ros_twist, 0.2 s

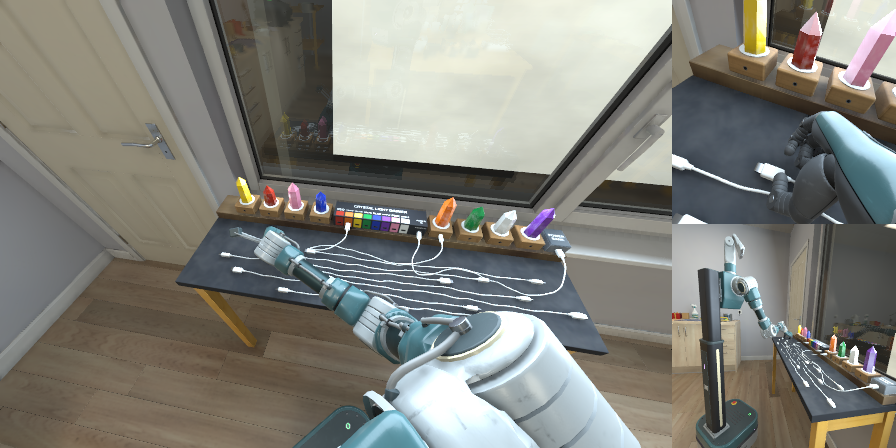R 656 -125 24, 31 32 -89, 72 -69 1, 12, tips 18 28 107, 17 66 108, 6 43 74, -10 40 66, -21 39 60. Base. Head -35 48. Camera 118 -48 693, 55 -38 -75, -57 -82 0

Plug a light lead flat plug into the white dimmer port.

twist: {linear: {x: -0.002, y: 0.001, z: 0.003}, angular: {x: 0.00, y: 0.00, z: 0.00}}
gripper: {position: 0.012}
thumb: {thumb_x: 0.000, thumb_y: 0.000, thumb_z: 0.000}
index: {index_x: 0.000, index_y: 0.000, index_z: 0.000}
middle: {middle_x: 0.000, middle_y: 0.000, middle_z: 0.000}
ring: {ring_x: 0.000, ring_y: 0.000, ring_z: 0.000}
little: {little_x: 0.000, little_y: 0.000, little_z: 0.000}
cmd_vel: {linear: {x: 0.000, y: 0.000}, angular: {z: 0.00}}
head: {pan: 0.00, tilt: 0.00}
